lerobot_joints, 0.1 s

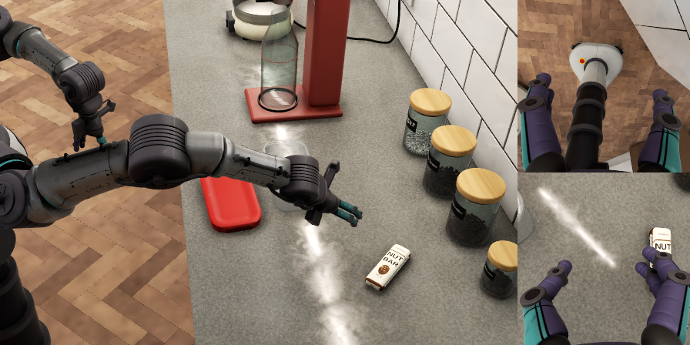R joints 143 47 -24 65 12 -33 20, 383 -527 997, 58 -12 -81, 8 -98 20, 58, tips 0 -34 96, 8 38 97, -8 33 97. L joints 105 6 80 100 103 79 2, 273 -38 962, 0 0 -100, 0 -100 0, 83, tips 0 50 96, 8 -49 97, -8 -49 97. Torso joints 329. Camera -383 -910 1813, 62 44 -65, 59 -81 1
{"right_j1.pos": 143.1, "right_j2.pos": 47.2, "right_j3.pos": -24.0, "right_j4.pos": 64.7, "right_j5.pos": 11.5, "right_j6.pos": -32.5, "right_j7.pos": 20.0, "right_grip.pos": 70, "right_thumb_x.pos": 0.0, "right_thumb_y.pos": -34.2, "right_thumb_z.pos": 96.1, "right_index_x.pos": 7.6, "right_index_y.pos": 37.9, "right_index_z.pos": 96.6, "right_middle_x.pos": -7.6, "right_middle_y.pos": 33.1, "right_middle_z.pos": 97.1, "left_j1.pos": 105.0, "left_j2.pos": 5.5, "left_j3.pos": 80.0, "left_j4.pos": 99.7, "left_j5.pos": 103.5, "left_j6.pos": 79.4, "left_j7.pos": 1.6, "left_grip.pos": 100, "left_thumb_x.pos": 0.0, "left_thumb_y.pos": 50.0, "left_thumb_z.pos": 96.0, "left_index_x.pos": 7.6, "left_index_y.pos": -49.3, "left_index_z.pos": 96.7, "left_middle_x.pos": -7.6, "left_middle_y.pos": -49.3, "left_middle_z.pos": 96.7, "t1.pos": 329.3}

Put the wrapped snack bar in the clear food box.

{"right_j1.pos": 141.8, "right_j2.pos": 56.7, "right_j3.pos": -21.2, "right_j4.pos": 56.2, "right_j5.pos": 16.2, "right_j6.pos": -29.6, "right_j7.pos": 21.9, "right_grip.pos": 72, "right_thumb_x.pos": 0.0, "right_thumb_y.pos": -35.2, "right_thumb_z.pos": 96.1, "right_index_x.pos": 7.6, "right_index_y.pos": 37.1, "right_index_z.pos": 96.6, "right_middle_x.pos": -7.6, "right_middle_y.pos": 34.2, "right_middle_z.pos": 97.0, "left_j1.pos": 105.0, "left_j2.pos": 5.5, "left_j3.pos": 80.0, "left_j4.pos": 99.7, "left_j5.pos": 103.5, "left_j6.pos": 79.4, "left_j7.pos": 1.6, "left_grip.pos": 100, "left_thumb_x.pos": 0.0, "left_thumb_y.pos": 50.0, "left_thumb_z.pos": 96.0, "left_index_x.pos": 7.6, "left_index_y.pos": -49.3, "left_index_z.pos": 96.7, "left_middle_x.pos": -7.6, "left_middle_y.pos": -49.3, "left_middle_z.pos": 96.7, "t1.pos": 329.3}
